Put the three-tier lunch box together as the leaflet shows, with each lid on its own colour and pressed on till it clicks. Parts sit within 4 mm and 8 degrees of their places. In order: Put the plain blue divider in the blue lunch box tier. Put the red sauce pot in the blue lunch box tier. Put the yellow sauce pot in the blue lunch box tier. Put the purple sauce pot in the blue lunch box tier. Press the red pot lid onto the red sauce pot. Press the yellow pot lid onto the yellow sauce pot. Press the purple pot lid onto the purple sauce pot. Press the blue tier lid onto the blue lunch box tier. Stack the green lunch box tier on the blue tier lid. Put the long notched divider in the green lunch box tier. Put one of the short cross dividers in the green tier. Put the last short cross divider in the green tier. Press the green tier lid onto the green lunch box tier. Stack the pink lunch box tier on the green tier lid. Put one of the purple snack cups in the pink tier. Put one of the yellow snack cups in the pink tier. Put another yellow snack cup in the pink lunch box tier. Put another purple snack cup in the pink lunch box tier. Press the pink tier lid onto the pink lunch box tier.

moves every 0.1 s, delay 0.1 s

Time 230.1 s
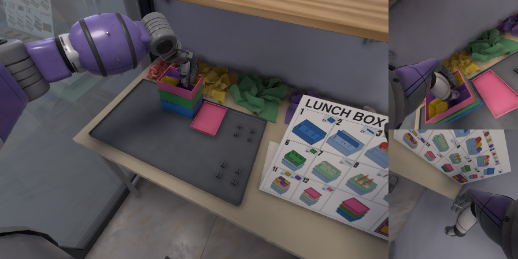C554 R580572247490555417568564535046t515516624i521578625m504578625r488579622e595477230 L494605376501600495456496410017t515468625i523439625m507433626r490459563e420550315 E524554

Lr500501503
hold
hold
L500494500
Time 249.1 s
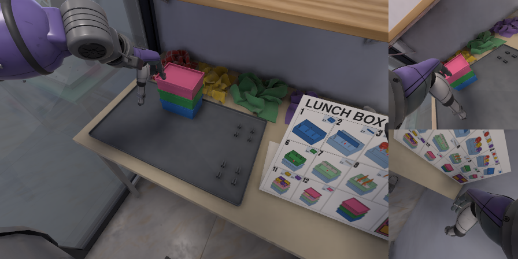C554 R580572247490555417568564535046t515516624i521578625m504578625r488579622e595477230 L471587348501600500456500410070t515512623i515399625m506456574r490460566e391532296 E524554

done
